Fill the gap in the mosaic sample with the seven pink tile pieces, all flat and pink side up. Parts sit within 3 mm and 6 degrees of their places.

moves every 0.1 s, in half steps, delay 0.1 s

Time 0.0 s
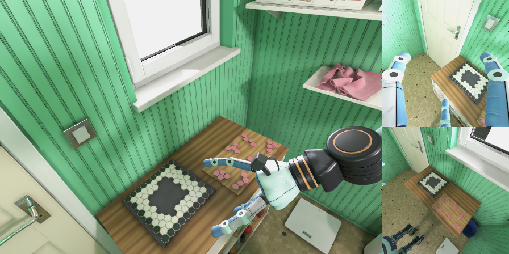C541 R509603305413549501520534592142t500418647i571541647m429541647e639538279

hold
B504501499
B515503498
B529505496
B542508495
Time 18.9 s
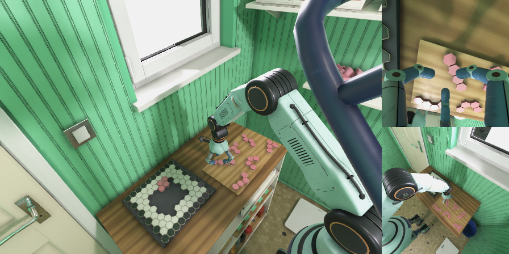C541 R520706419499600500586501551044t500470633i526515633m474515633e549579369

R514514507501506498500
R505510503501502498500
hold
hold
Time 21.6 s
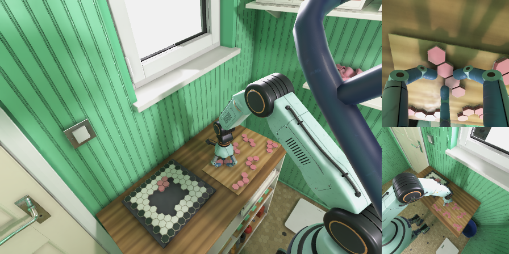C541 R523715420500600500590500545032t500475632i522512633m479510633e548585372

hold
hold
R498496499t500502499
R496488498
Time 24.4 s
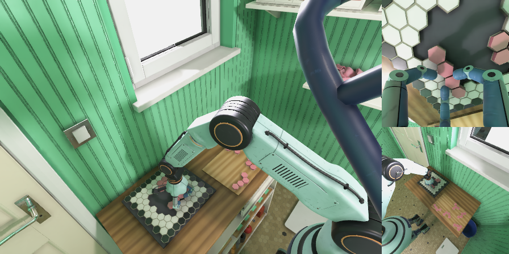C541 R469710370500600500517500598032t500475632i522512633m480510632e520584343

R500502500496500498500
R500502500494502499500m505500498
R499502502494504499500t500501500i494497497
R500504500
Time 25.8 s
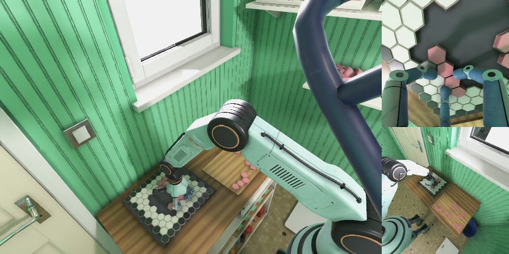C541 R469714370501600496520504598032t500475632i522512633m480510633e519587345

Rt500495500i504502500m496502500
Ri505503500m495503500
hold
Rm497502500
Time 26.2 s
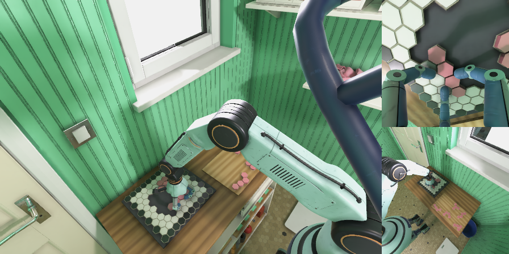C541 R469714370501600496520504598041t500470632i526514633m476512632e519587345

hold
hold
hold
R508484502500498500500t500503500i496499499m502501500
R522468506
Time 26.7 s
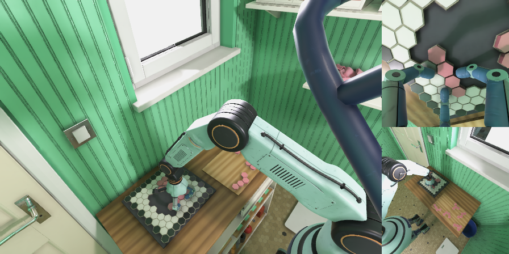C541 R469713370501600496520504598044t500470632i527515633m474513632e520586345

R553462514500496500500i497499500
R580464523500494500500t500502500i498499499m502499499
R597474529500492500500t500500501i499500500m500499500
R603488530502492501500
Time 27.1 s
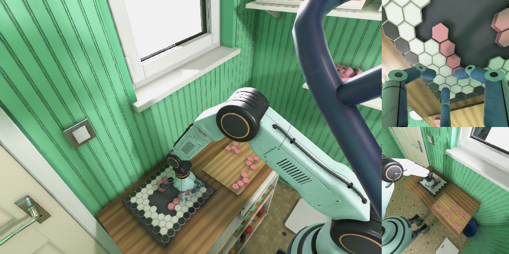C541 R482705374500600497516503599038t500473632i523514632m477514632e530575347

R603496530503492499500i500500501
R605498530501490498500
R603500530501490498500
R603500530503492499500
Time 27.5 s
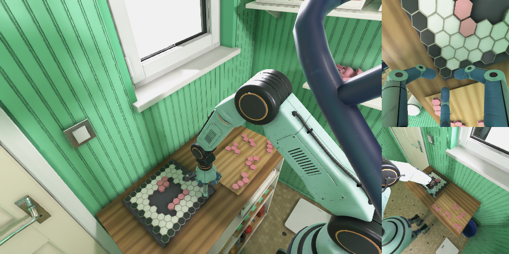C541 R506705381500600498509502600038t500472633i523514633m476513632e540569351

R603500530502492501500
R604500528500492500500
R602500527501492498500
R597500529503492499500
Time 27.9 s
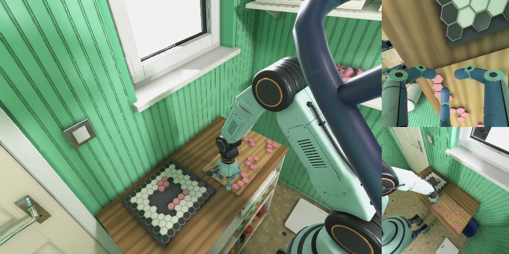C541 R529705387499600499503501600038t500472633i523514633m476513632e551565356

R582508524503494499500
R561516516501496498500
R533518509
R513516504
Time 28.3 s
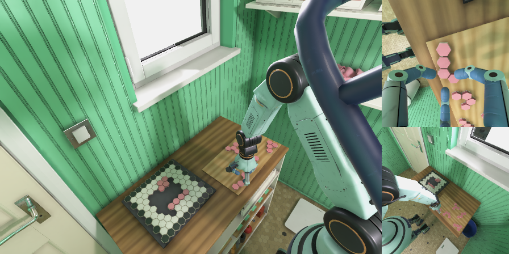C541 R545707392500600500498500600038t500472633i523514633m476513632e557566361

R504508502
R500502500
R500502500
R500502500500498500500
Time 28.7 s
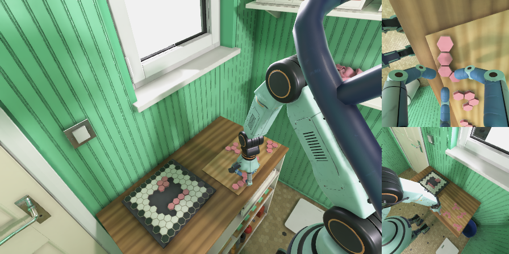C541 R546708393500600500498500600038t500472633i523514633m476513632e557566362

R500500500
hold
hold
R500506500
R498514499500502500500
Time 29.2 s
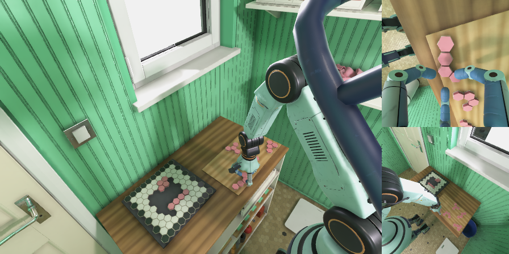C541 R546709393500600500498500600038t500472633i523514633m476513632e557567362

R498522499
R500524500
R500520500
R500514500
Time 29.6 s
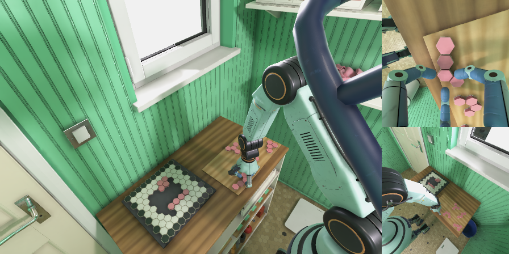C541 R546713392500600500499500600038t500472633i523514633m476513632e556570365

hold
R500502500
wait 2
Rt500506500i495497500m504498501
hold
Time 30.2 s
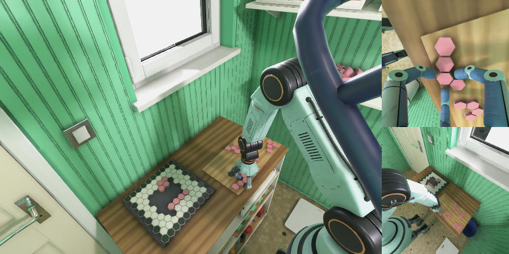C541 R546715393500600500498500600038t500472633i523514633m476513632e555571365

Rm504498500
Rt500503500i495497500m505498500
Rt500503500i495497500m505498500
Rt500503500i495497500m505497500
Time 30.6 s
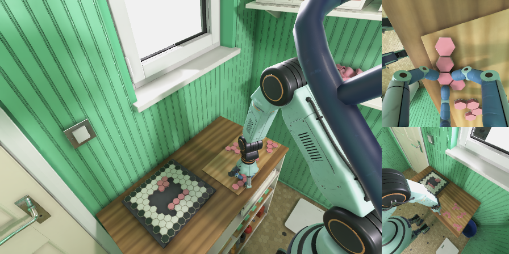C541 R546715393500600500498500600025t500479633i517510633m482511633e555571365

Rt500499499i499499499m501499499
Rt500501498i496498497m503498497
Rt500503497i495497496m505497496
Rt500503498
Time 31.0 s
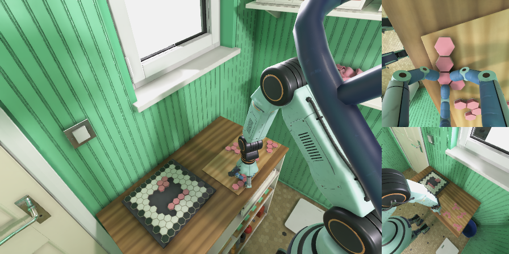C541 R546715393500600500499500600023t500479632i516509633m483510633e555571365

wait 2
R498496499
R496488498
R488478497500502500500
R476470495500506500500
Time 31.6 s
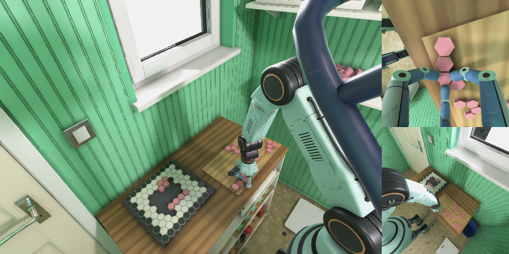C541 R544712392500600500499500600023t500479633i516509633m483510632e555569363

R446464487500514500500
R416464480500520500500
R400474477500524500500
R399488476500524500500
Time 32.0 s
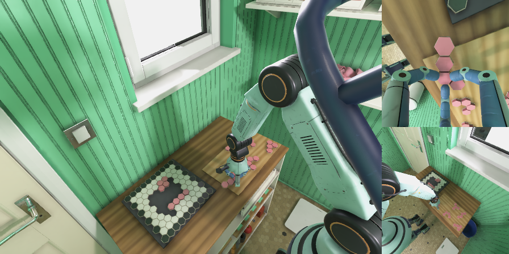C541 R528705388500600500513500599023t500479633i516509633m483510632e550566356

R397496475500524500500
R397500475500526500500
R397500475499526502500
R399500476499524502500
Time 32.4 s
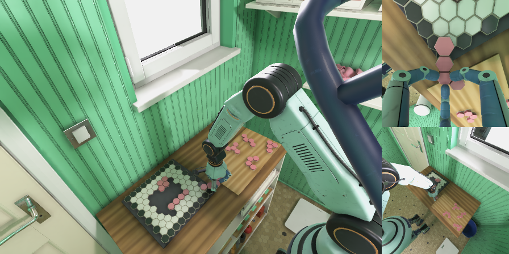C541 R505704382501600500532500595023t500479633i516509633m483510632e539569351

R397500475499526502500
R397502475500526500500
R397502475500524500500
R397500475501524503500
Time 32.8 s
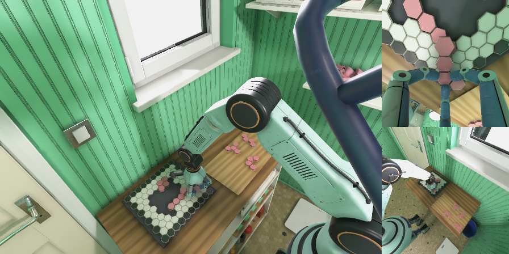C541 R482705377501600500549500587023t500479633i516509633m483510632e528576346

R397502475501526503500
R403504476499524502500
R418512481499520502500
R444520487502514501500
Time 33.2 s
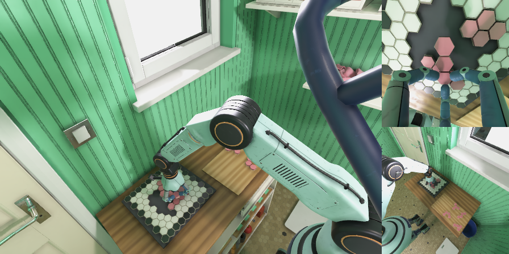C541 R461706371500600499564500577023t500479633i516509633m483510632e519586343

R468522493502508501500
R486516498
R496508498
R500502500
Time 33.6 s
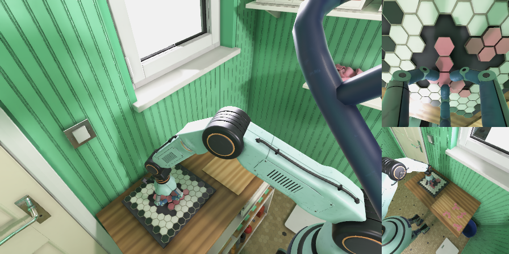C541 R457709370500600500567500574023t500479633i516509633m483510632e516590342

R500500500499500502500
hold
hold
R502502501
R502504501
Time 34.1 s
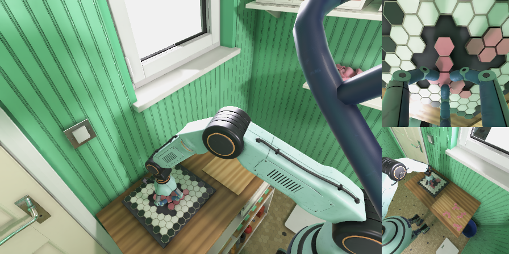C541 R457709370500600500567501574023t500479633i516509633m483510632e516590343

R499506502500502500500
R499508502
R500510500
R500510500
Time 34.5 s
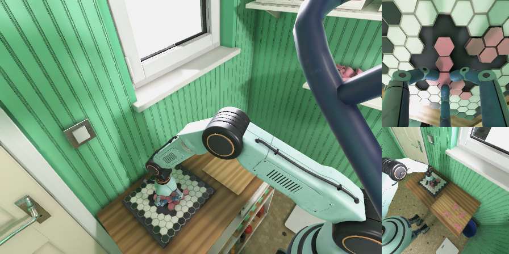C541 R457711371500600500568501574023t500479633i516509633m483510632e515591343

R500508500
R500506500
hold
hold
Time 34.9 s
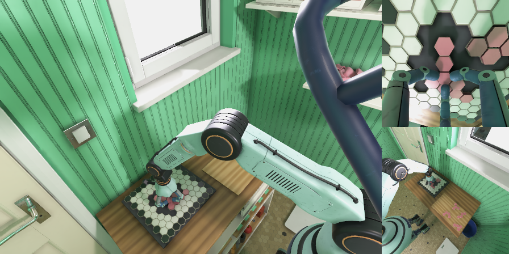C541 R457713370500600500568501574023t500479633i516509633m483510632e515592343

R500500500
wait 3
Rt500502499i497499498m502499499
Rt500500499i499500500m501500500
Rt500498500i502501500m498501500
Rt500495500i504502500m496502500
Rt500494500i508504500m494504500
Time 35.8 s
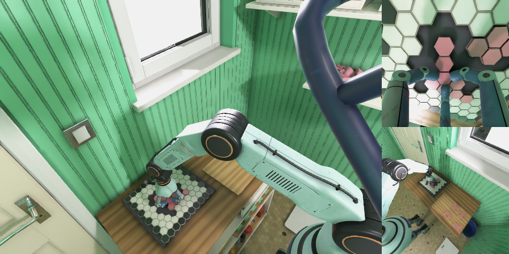C541 R457713371500600500568501574025t500478632i517509633m482510632e515592343

Rt500496500m495503500
Ri504503500
hold
hold
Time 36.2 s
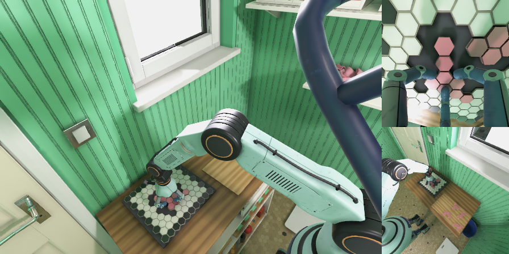C541 R457713371500600500568501574038t500473632i523514633m477513633e515592343

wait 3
R506486505
R518470513
R544462534500502500500
R567466554500504500500
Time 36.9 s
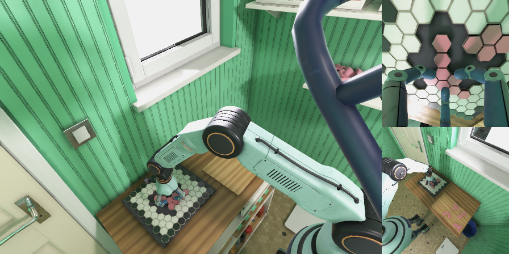C541 R460708373499600500568501574038t500473632i523514633m476513633e519587345

R580478565500506500500
R583492567
R583498567498504499500
R583500567499506497500
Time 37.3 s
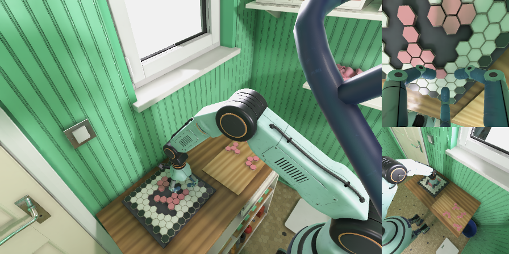C541 R477705387499600500570501571038t500473632i523514633m476513633e528581352

R583500567501506498500
R585500567
R584500565500504500500
R583500567500506500500
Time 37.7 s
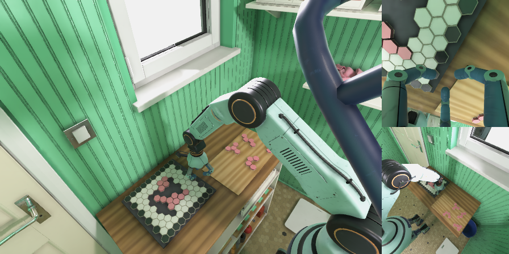C541 R496705402499600499573501569038t500473632i523514633m476513633e537579360

R583500567501506498500
R583500567501504498500
R585500567501504498500
R585500567500504500500
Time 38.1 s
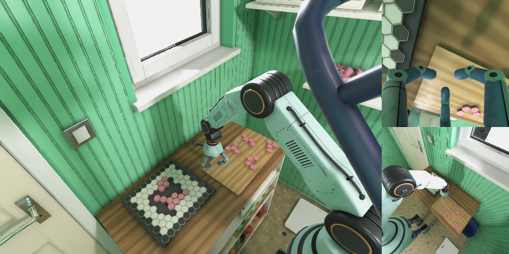C541 R514705417499600499575501566038t500473632i523514633m476513633e547580368

R583500567500506500500
R583500567501506498500
R583500567501504498500
R583500567501504498500
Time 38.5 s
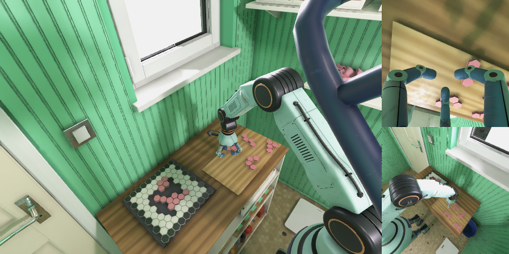C541 R533704432500600499578501563038t500473632i523514633m476513633e557583375

R583502567502504501500
R583502567502504501500
R582500566501506498500
R579502562
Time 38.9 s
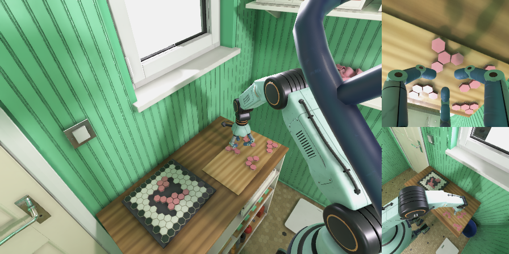C541 R551704447499600500580501560038t500473632i523514633m476513633e567588383

R566510552501502498500
R550516539502504501500
R527518522
R512516508
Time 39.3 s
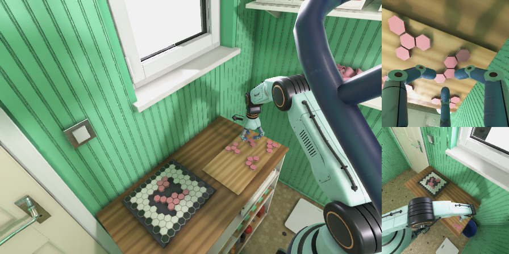C541 R564707457499600500582501558038t500473632i523514633m476513633e573595387

R504510502501500498500
hold
hold
hold
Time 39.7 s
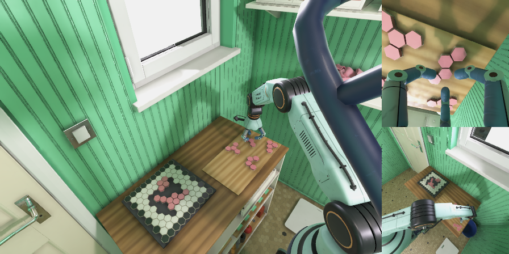C541 R565709458500600500582500558038t500473632i523514633m476513633e573596388

hold
R502504501
R504510500
R504514500
R503514499
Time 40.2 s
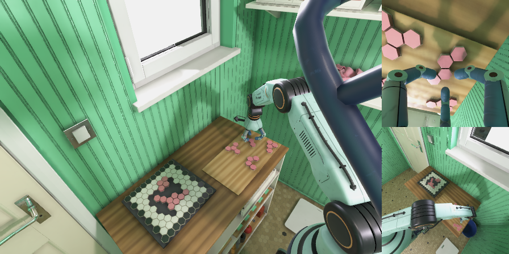C541 R566710458500600500582500558038t500473632i523514633m476513633e573597388

R503516499
R501518498
R500514500
R500510500
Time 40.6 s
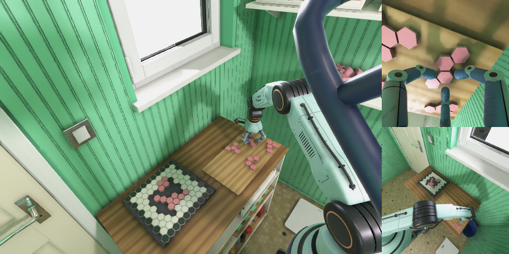C541 R566714458500600500582500558038t500473632i523514633m476513633e573599389

hold
R500502500
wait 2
Rt500506500i495497500m504498500
hold
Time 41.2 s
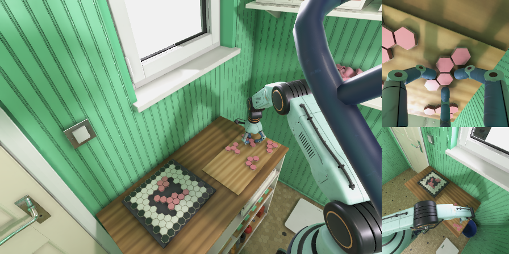C541 R566714458500600500582500558038t500473632i523514633m477513633e573600389

Rm504498500
Rt500503500i495497500m504498500
Ri495497500m504498500
Rt500503500m504497500
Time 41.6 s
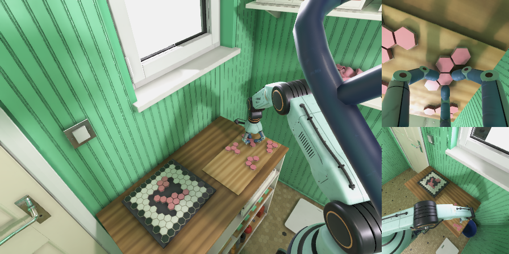C541 R566714458500600500582500558026t500479632i518510633m481511633e573600389

Rt500499500i499499499m501499500
Rt500501499i496498497m503498498
Rt500502498i495497496m505497496
Rt500501499i497498498m503499498
Rm503499498
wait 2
R498496499t500502499
R496488498500498500500i496498498m503498498
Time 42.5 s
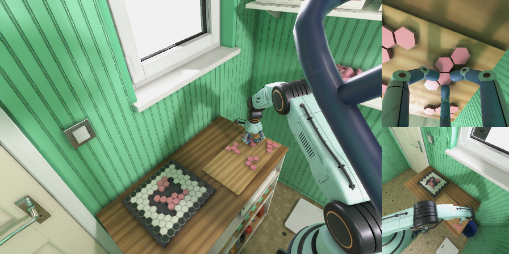C541 R566714458500600500582500558024t500479632i516509632m483510632e573599389

R490478493500496500500
R478468485500492500500t500501499i498499499m502499499
R451464468500484500500
R426464451500476500500
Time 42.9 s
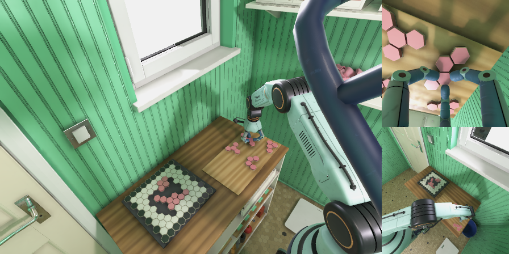C541 R562709455500600500579500562024t500479632i516509632m482510632e570593386

R413474441500470500500
R412488438498470499500
R410496439497470501500
R410500439499470502500
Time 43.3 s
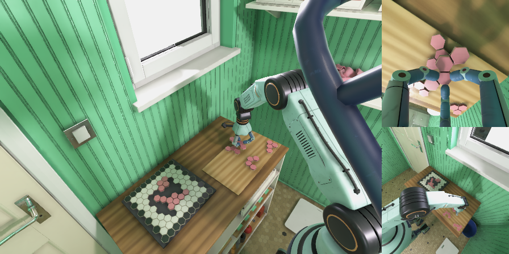C541 R543705442500600500563500578024t500479632i516509632m483510632e560585378

R411500440500470500500t500502499
R412498438500470500500
R412500438499470502500
R410500437497470501500
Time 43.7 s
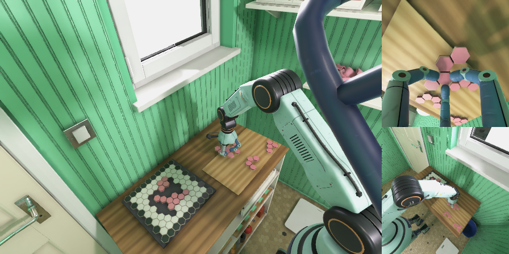C541 R524705428500600501544499590024t500479632i516509632m483510632e549582371

R410500439497470501500i498498499
R411500440499470502500m502498499
R411500440499470502500
R410498437500470500500
